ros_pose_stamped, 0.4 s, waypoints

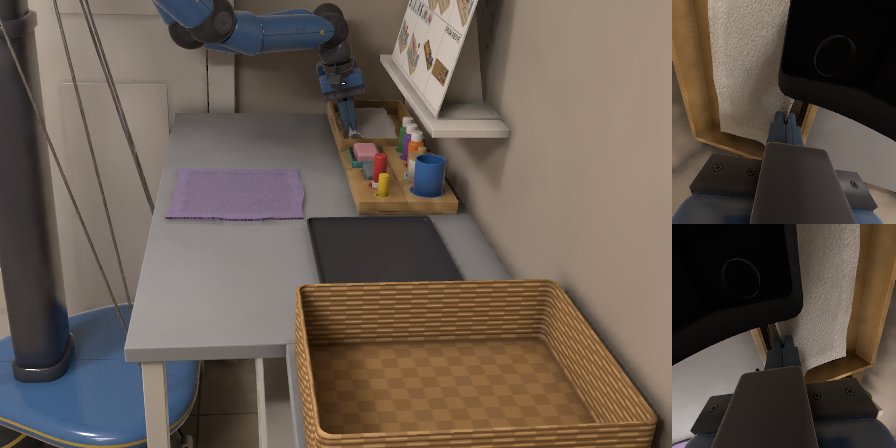R 601 119 45, 23 0 -97, 97 0 23, 4. L 602 243 44, 22 0 -98, -98 0 -22, 4. Base. Camera 370 -1665 624, 11 90 -42, 99 -10 4
right_pose: {position: {x: 0.6011, y: 0.1187, z: 0.0449}, orientation: {x: 0.704, y: 0.701, z: 0.080, w: 0.082}}
right_gripper: {position: 0.0043}
left_pose: {position: {x: 0.6018, y: 0.2433, z: 0.0442}, orientation: {x: -0.703, y: 0.702, z: -0.078, w: 0.079}}
left_gripper: {position: 0.0042}
base: {forward: 0.0000, left: 0.0000, turn_left: 0.000}

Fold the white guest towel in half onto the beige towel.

right_pose: {position: {x: 0.6011, y: 0.1189, z: 0.0449}, orientation: {x: 0.701, y: 0.704, z: 0.078, w: 0.080}}
right_gripper: {position: 0.0163}
left_pose: {position: {x: 0.6027, y: 0.2434, z: 0.0457}, orientation: {x: -0.703, y: 0.702, z: -0.080, w: 0.081}}
left_gripper: {position: 0.0162}
base: {forward: 0.0000, left: -0.0005, turn_left: 0.000}
